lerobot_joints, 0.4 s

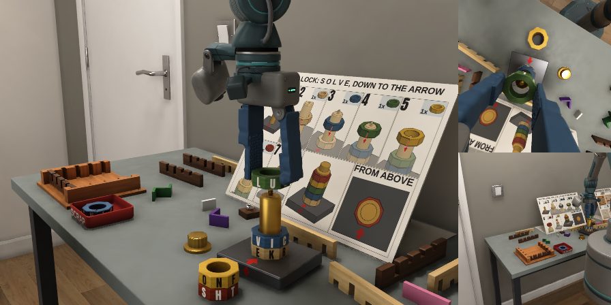R joints 1 40 102 0 38 -37, 588 -15 145, 0 -1 -100, -59 81 0, 53. Torso joints 255. Base. Camera 421 -676 340, 18 95 -24, 98 -19 0
{"j1.pos": 1.4, "j2.pos": 40.2, "j3.pos": 101.6, "j4.pos": -0.5, "j5.pos": 38.3, "j6.pos": -37.5, "grip.pos": 59, "t1.pos": 255.0, "forward.pos": 0.0, "left.pos": 0.0, "turn_left.pos": 0.0}

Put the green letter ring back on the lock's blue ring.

{"j1.pos": 1.4, "j2.pos": 42.6, "j3.pos": 102.0, "j4.pos": -0.6, "j5.pos": 35.0, "j6.pos": -36.7, "grip.pos": 49, "t1.pos": 255.0, "forward.pos": 0.1, "left.pos": 0.2, "turn_left.pos": 0.0}
